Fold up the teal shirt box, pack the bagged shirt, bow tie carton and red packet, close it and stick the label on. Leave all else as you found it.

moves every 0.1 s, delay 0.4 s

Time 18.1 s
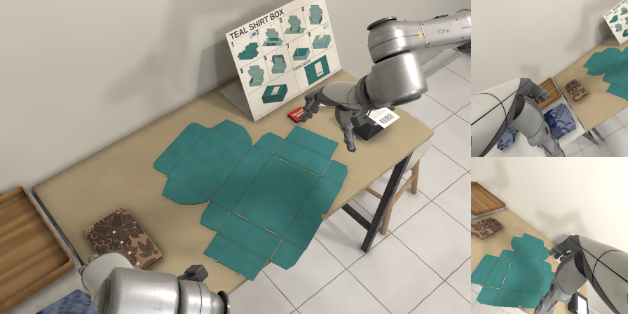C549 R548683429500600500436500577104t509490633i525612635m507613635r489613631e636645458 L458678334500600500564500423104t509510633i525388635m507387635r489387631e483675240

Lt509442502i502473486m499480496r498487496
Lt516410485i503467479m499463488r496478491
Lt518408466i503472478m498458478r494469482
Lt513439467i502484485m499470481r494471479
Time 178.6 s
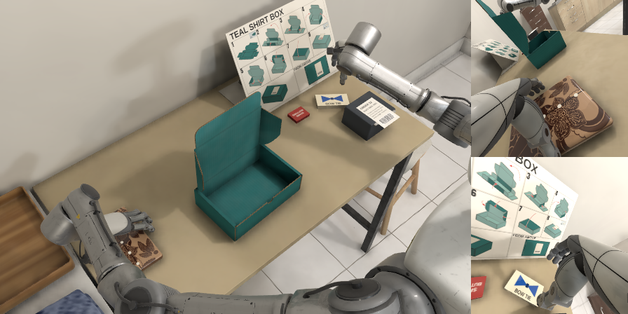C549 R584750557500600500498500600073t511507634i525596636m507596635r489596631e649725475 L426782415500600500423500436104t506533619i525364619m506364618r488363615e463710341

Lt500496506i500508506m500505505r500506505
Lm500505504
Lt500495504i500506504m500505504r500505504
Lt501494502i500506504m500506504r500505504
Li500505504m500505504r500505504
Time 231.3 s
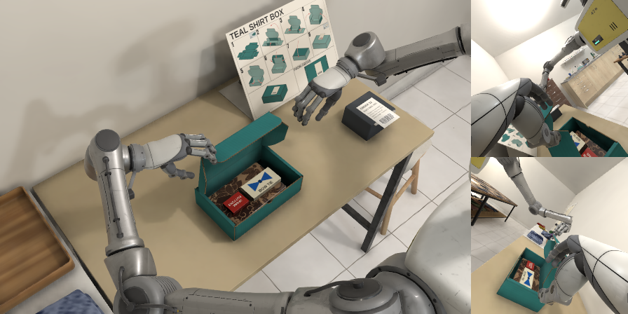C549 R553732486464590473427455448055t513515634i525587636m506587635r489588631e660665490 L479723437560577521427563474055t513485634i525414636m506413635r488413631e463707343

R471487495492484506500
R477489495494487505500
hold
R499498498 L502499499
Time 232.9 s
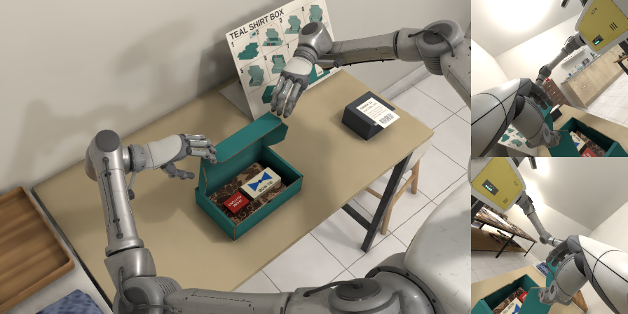C549 R535724485471577443465436431055t513515634i525587636m506587635r489588631e626676491 L479724436560577521427564474055t513485634i525414636m506413635r488413631e463707343

R493510483500504500500 L518510505501495500500
R497506481500506500500 L519506501501494500500
R500505482500503500500 L517504497500497500500e502507494
R502506485500498500500 L514506496500502500500e502502501
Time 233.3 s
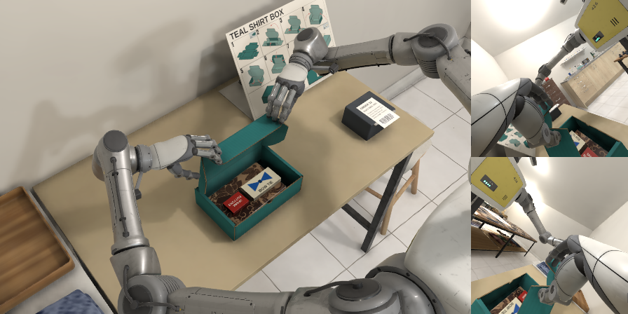C549 R531728482471577443465436431055t513515634i525587635m506587635r489588631e623679490 L483728440560577521427564474055t513485634i525414636m506413635r488413631e464710345

R505508487501492500500 L512508493500508501500
R509511486501489500500m500499500 L512511489500512501500
R512513486502488499500t500502500 L512513486499512502500t500498500
R513514486502490499500 L512514485499509502500
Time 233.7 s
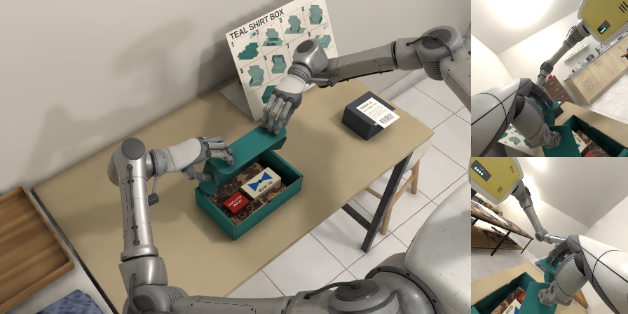C549 R529731475468577445461436434057t513514634i525587636m506587635r489588631e626680491 L490731441559577525429564470056t513486634i525414636m506413635r488413631e466714341

R512516487500497500500t500503501 L511516485500503499500
R512518488497503501500 L509518486501497497500
R512519490497502500500r499497500e506512499 L508519487500498497500t500498500
R510519492499497500500t500502500 L506518489499503499500r500504500
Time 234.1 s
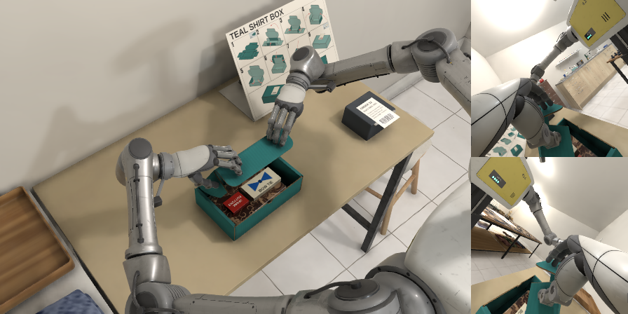C549 R533736470476578442470438428057t513514634i525587636m506587635r489588631e624682490 L495736437560578517424562480056t513486634i525414636m506413635r489412631e467715343

R505512496r499494500 L503512494r500505500
Rt500502499 Lr500506500
Rr500493500 Lr500506500
L501499499r500506500
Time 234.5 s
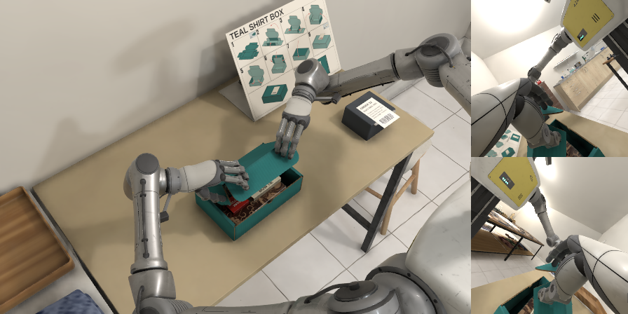C549 R538743465476577441472436429055t513515635i525587636m506586635r489591631e627685490 L499743431562577517426564481056t513485634i525414636m506413635r489409631e468721338

Rr500493500 Lr499506499
Rt500501500 Lr499506499
Rr500495499 L500499499t500499500i500502500m500502500r500503499
L498494496499496501500i500505500m500505500r500501500
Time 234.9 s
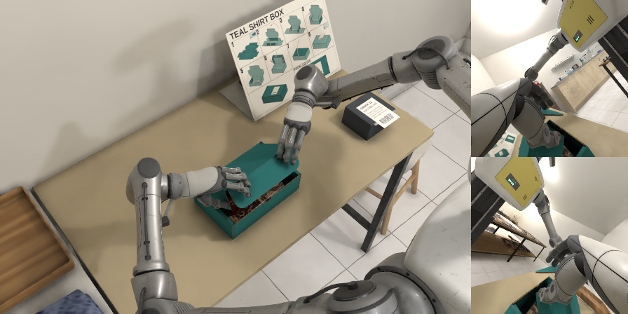C549 R539746464478577440474436428055t513516634i525587636m506586635r488590632e626687490 L500746430562577514425564483055t513485634i525414636m506413635r489411632e469722338

L497488494498491503500i500501500m501500500
L497488494498487504500t501489499i500504500m500501500r500501500e491493474
L498491496498484504500t501487498i500505499m500502499r500501500
Rt500500499 L499492498497482504500t500501500i500502500m500502500
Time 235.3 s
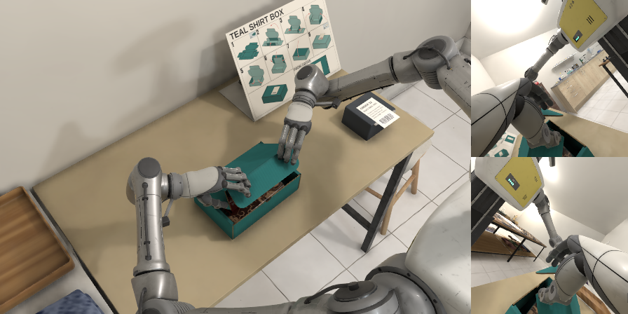C549 R539746464478577440474436428055t513515634i525587636m506586635r488588632e626687490 L500746429562577514425564482054t513485634i525415636m506414635r489412631e469722338

L500492499497482504500t499502501m500500501r500504500
L500493500497482504500t499505501m500501500r500504500
Rt500501500 L500494500497482505500m500501500
Rt500501501r501495500 L500494500497482505500m500502500
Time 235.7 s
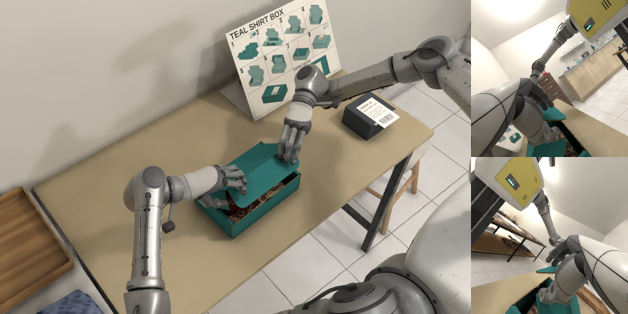C549 R539746464478577440474436428055t513515634i525587636m506586635r488587631e626687490 L498742428554581523427558465040t514475633i525420635m506417635r489413631e466719327

L501493500497482504500
L501494500497483504500
L502494501498483505500e494484486
Rr499495499 L504494502498482504500e496488489
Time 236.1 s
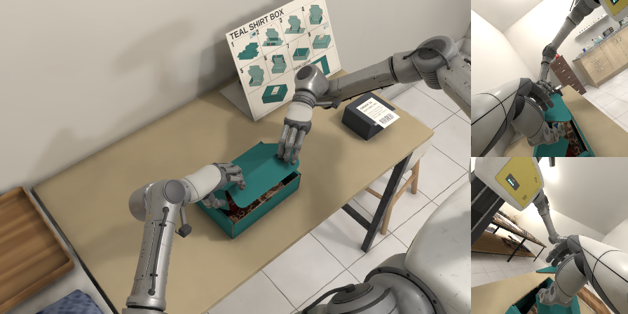C549 R539746464478577440474436428056t513515633i525587636m506586635r489587631e626687490 L497739429541586531435551444045t514480634i525419636m506418635r489417631e464716316

Rt500501500 L506494502497482503500e501500494
L510495503497482503500
L513495504498482502500
L515496505498482501500
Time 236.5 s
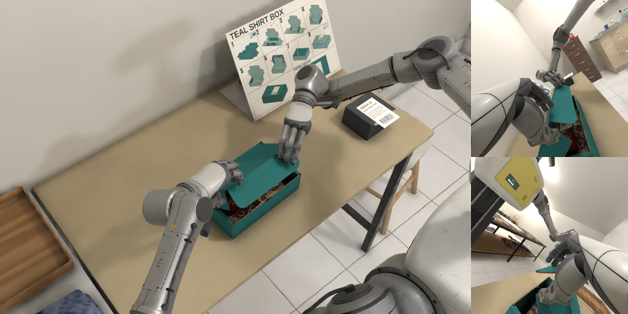C549 R539746464478577440474436428056t513515634i525587636m506586635r490587631e626687490 L497737429527590535449544426045t514480634i525419636m506418636r489417631e462710308

L516496506497482501500
L516496506497481502500
L516496507498481502500
Rr499496500 L515498507497481501500
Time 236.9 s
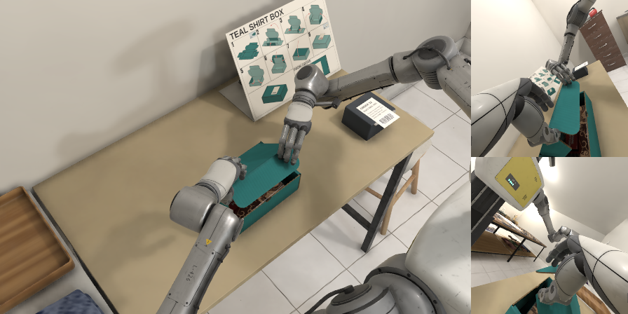C549 R539746464478577440474436428056t513515634i525587636m506586635r489587631e626687490 L500735431515592537469540414045t514480634i525419636m506418636r489417631e464714307

L515500508497481501500
L513501509497482500500
L512503510497482500500
Rr500495500 L511505512497482500500
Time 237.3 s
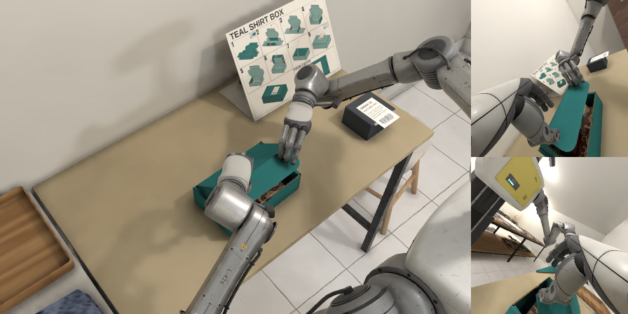C549 R539746464478577440474436428056t513515634i525587636m506586635r489587631e626687490 L506733434504593536493536407045t514480634i525419636m506418636r489417631e473729315

L511506512497481500500
L511506512496482500500
L511505512496482500500
L511506512497482499500
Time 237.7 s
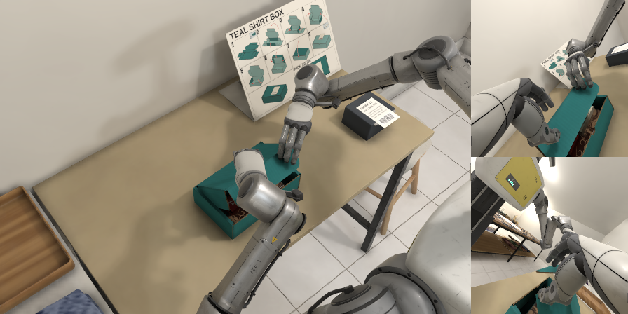C549 R539746464478577440474436428056t513515634i525587636m506586635r488588631e626687490 L510734437496594533515533407045t514480634i525419636m506418636r489417631e482740329

L510506512497482499500
R500500499t500501500 L510507512497482500500
L510510512497484500500e521500527
L508513510498490500500
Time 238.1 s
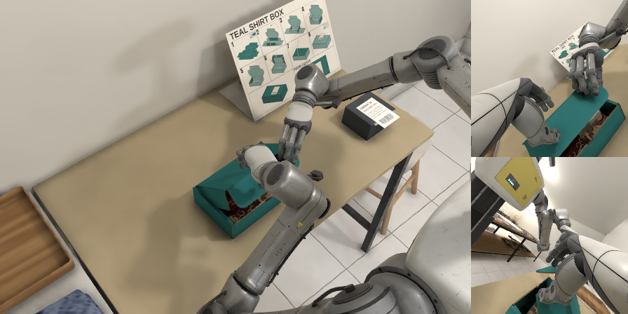C549 R539746464478577440474436428056t513515634i525587636m506586635r489588632e626687490 L514736442489596527540529413045t514480634i525419636m506418636r489417631e493745344

L504515507499495500500
Rr500494499 L501511503
hold
Rr500498499
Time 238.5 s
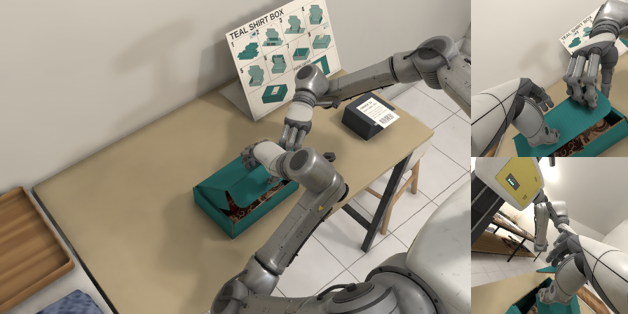C549 R539746464478577440474436428055t513515634i525587636m506586635r489588632e626687490 L519740448484597519563525426045t514480634i525419636m506418636r489417631e504747357

Rt500502500 Lt500499500
R500497500t500501500i500502500m500502500r500502500
R501489502t499496500i500505500m500506500r500506500 Lt500498500
R503481504t499492499i500509500m500509500r500510500
R501480508501501499500t498487499i500510500m500511500r500514500
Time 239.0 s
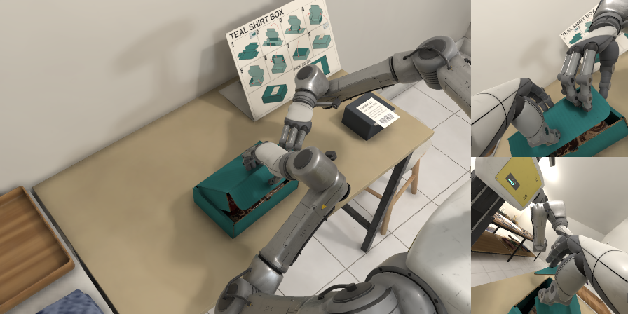C549 R539746464478577440474436428056t513514634i525587636m506586635r489584631e626687490 L519744450484597518565525428047t513481634i525418636m506418636r489417631e506748358

R497484511502503497500t498487499i500511500m500511500r500514500
R491490514504507495500i500508500m500509500r500510500 Li501500499m500501499
R486495515506510493500t499496500m500505500 Lt500498500
R484498515508512492500
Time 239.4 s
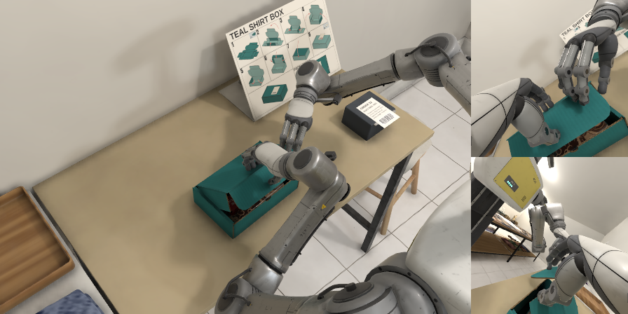C549 R540743465478577440473436428062t512512634i525590636m506590635r489588631e627684490 L519744450484597518565524428047t513481634i525418636m506418636r489417631e506748358

R483499514508513491500 Lt500497500
R482500514508513491500
R482500515509513491500 Lm500501500
R482500515509513491500 Li500501501
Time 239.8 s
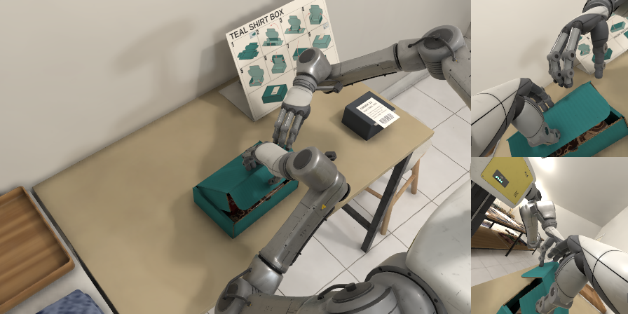C549 R537738472478581446463442427089t510498633i525603636m506603635r489604631e627679491 L519744450484597518565524428046t513481634i525418635m506418635r489417631e506748358

R481501514509513491500 Li499501501
R479504513508513491500
R476507511507512491500 Li499502500
R470514505505508492500 Lt500498499
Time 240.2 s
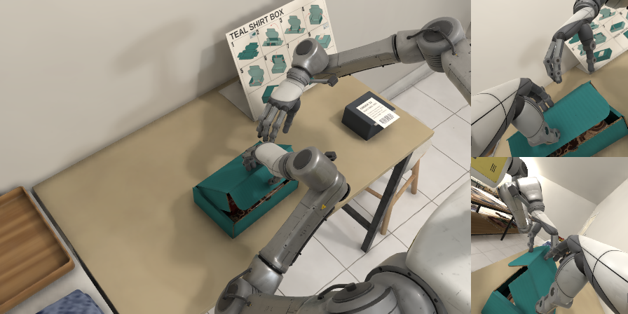C549 R529739479481590460442457430089t510498633i525603636m506604635r489604631e625673491 L519744450484597518565524428046t513480634i526418635m506418635r489417631e506748358

R465522499503504493500 Lm500502501
R460529496501503493500
R458533494499503493500
R461535491499502494500 Li500501500m500501500
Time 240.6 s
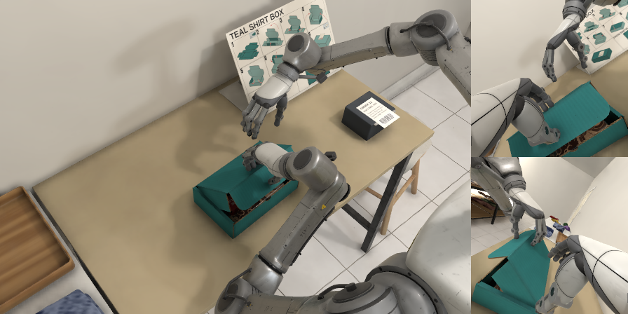C549 R520741486488596473425473439089t510498633i525603636m506604635r489604631e618669490 L519744450484597518565524428046t514480634i525418636m506418635r489417631e506748358

R468536488500501496500
R479533486501501498500 Lt500499500
R490529484
R500521486 Lt500500501
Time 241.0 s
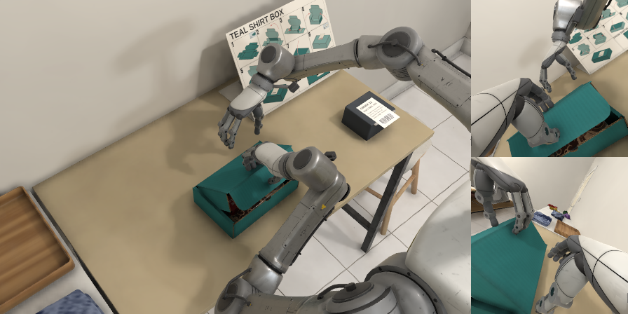C549 R505753486497597475420483443089t510498633i525603636m506604635r489604631e597678482 L519744450484597518565524428044t514479634i525419636m506419636r489417631e506748358

R506514489 L501501499501500501500m500500499
R506506494 L502504498506499505500
L503507498511499510500
L502510499514499512500i501500500
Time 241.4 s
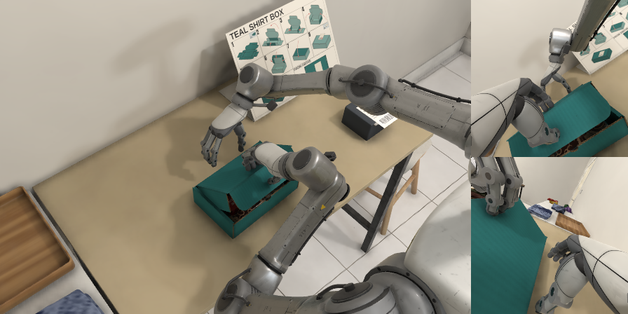C549 R495767481501597474418486444089t510498633i525603636m506604635r489604631e583694470 L519744450484597518565524428044t514479634i525419636m507419636r489417631e506748358

L500512500514499512500i500499500e493505481
L499513501512500510500t500501500e492503483
Rt500501501 L499514501510501508500e494502485
L499515501506500505500
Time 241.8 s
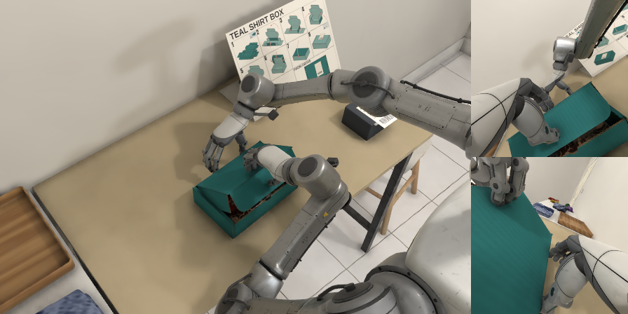C549 R496771478501597475418486444089t510498633i525603636m506604635r489604631e585694471 L520745450477594525563534431044t514479634i525419636m507419635r489417631e506749355

L500515500503500503500
Rt500502500 L502513498
Rt500504500i500499500m500499500 L503512496500500499500
Rt500509501i500495501m500497500 L502509497495500496500t500498500
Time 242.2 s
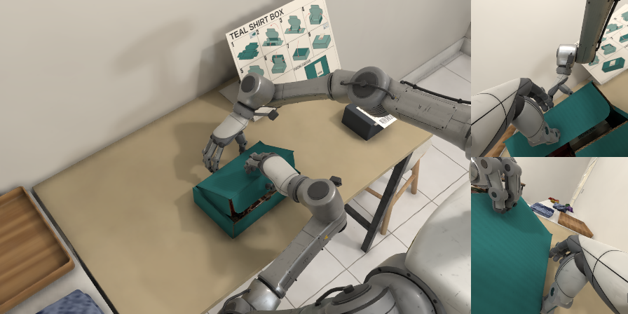C549 R496771478501597475418486444090t510498633i525603636m506604635r489604631e585694471 L519750450463584540557554438046t513481634i525418636m507419635r489417631e504751347

R502499498t500515501i499492501m500495500 L502506498491500492500t500498500m500500501
Rt500510501i500495501m500497500 L501504498t501496499
Rt499504500i500499500m500501500 Le498498502
Rt499497500i500503500 L500501499499500499500
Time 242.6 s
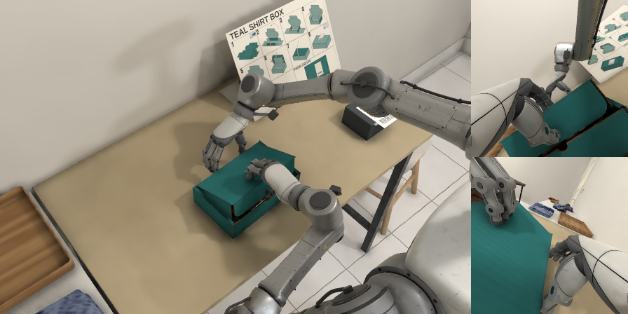C549 R496771478501597475418486444089t510498634i525603636m506604635r489604631e585694471 L519755450461582542556557439047t513481634i525418636m507419635r489417631e505753344

Rt499496499i500503499
Rt499495499i500503499m500501500 Li500501500
Rt499495499i501503499m500501500 Lm500502500
L501499499496500497500
